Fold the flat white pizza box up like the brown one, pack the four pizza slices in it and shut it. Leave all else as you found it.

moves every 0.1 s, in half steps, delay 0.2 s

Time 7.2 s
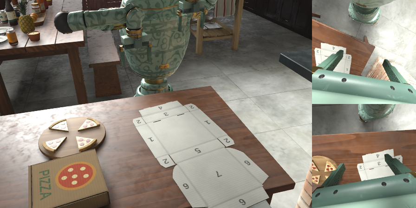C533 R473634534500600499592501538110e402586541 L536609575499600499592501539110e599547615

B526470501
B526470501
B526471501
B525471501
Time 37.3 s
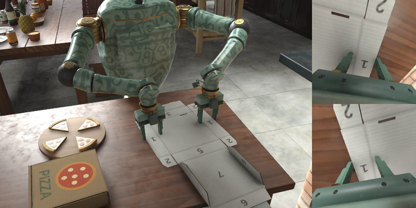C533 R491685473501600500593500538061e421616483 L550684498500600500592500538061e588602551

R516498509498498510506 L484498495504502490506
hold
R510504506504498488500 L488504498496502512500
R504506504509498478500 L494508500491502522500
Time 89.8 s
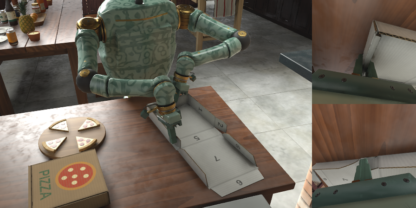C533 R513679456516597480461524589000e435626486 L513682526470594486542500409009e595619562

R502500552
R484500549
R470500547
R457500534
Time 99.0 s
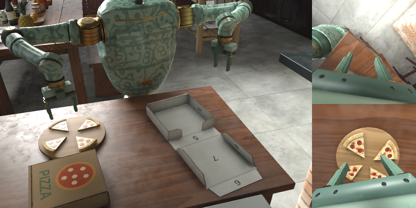C533 R397665488500600500589500545089e347597540 L575650556501600500569500428060e611596619

R473508513500512500500
hold
hold
hold
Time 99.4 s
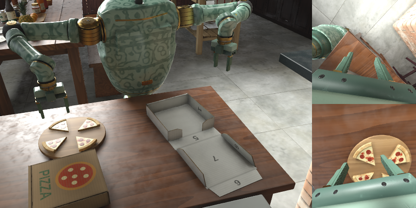C533 R390667491500600500593500536089e346595547 L575650556501600500569500428060e611596619

R496520500
R492542500
R492550500500502500500
R494548500e500510490
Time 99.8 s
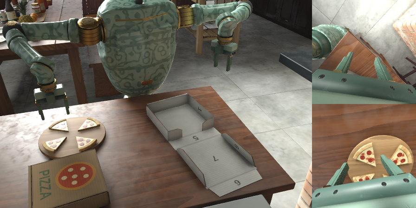C533 R389672491500600500593500536089e346596545 L575650556501600500569500428060e611596619

R498542500e500512490
R500532500
R500518502
hold
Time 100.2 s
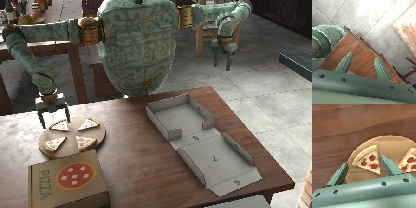C533 R389682491499600500594500535089e347598543 L575650556501600500569500428060e611596619

hold
hold
R500500500500500498480
hold
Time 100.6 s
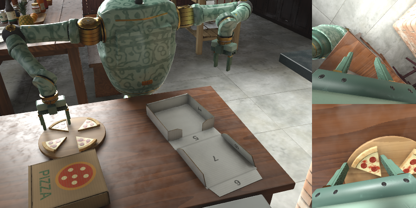C533 R389682491499600500594501535089e347598543 L575650556501600500569500428060e611596619

hold
hold
hold
hold
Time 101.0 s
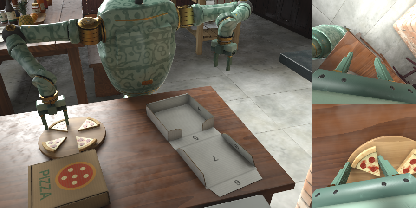C533 R389683491500600500594500535073e347598543 L575650556501600500569500428060e611596619

hold
R500498500500500500497
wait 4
R500470502
R500440502
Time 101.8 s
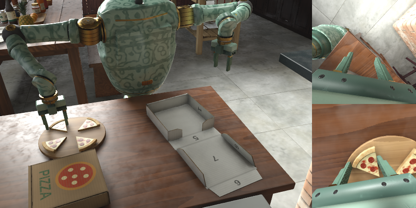C533 R389682491500600500594500535070e347598543 L575650556501600500569500428060e611596619

R500428500 L500498502
R506430496500498502500e498496512
R522446489500496502500
R539464479500494500500
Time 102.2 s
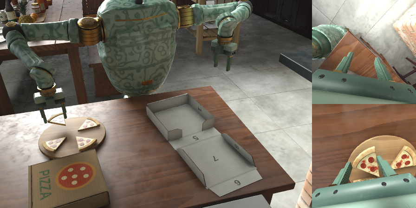C533 R389670491500600500594500535069e346595547 L575650556501600500569500428060e611596619

R561478466500490500500
R580488457500488500500
R590496457500488500500
R594498459500486500500
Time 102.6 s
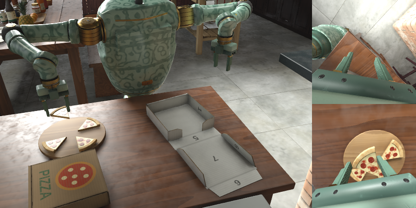C533 R400663485500600500591500541069e350598533 L575650556501600500569500428060e611596619

R595498464500486500500
R595498468500488498500
R597498472500488498500e563516420
R601498476498488500500
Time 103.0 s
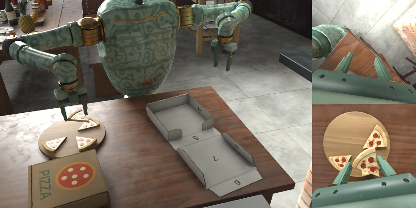C533 R421662476499600500587501550069e361605512 L575650556501600500569500428060e611596619

R601498482498488500500
R601500486500488498500
R600500490500488498500
R602500496500488500500
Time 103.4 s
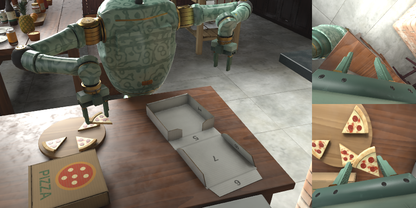C533 R444662471499600500582501558069e378608496 L575650556501600500569500428060e611596619

R602498500500490498500
R602498504498490498500
R602500510498490498500
R602500514500490498500
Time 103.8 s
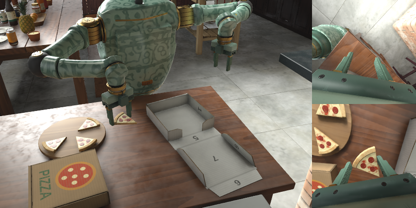C533 R467662470500600500576500565069e399609486 L575650556501600500569500428060e611596619

R601500518500490498500
R599500522500490500500
R597502526500490500500
R595506530498490498500
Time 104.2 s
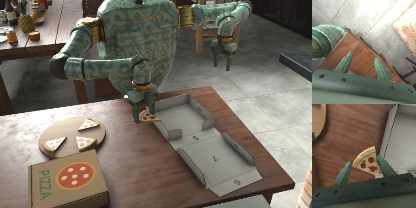C533 R490662473499600500571500570069e421609482 L575650556501600500569500428060e611596619

R593510535498492498500
R589514539500492498500
R589516539500492498500e583520523
R585516539500492498500
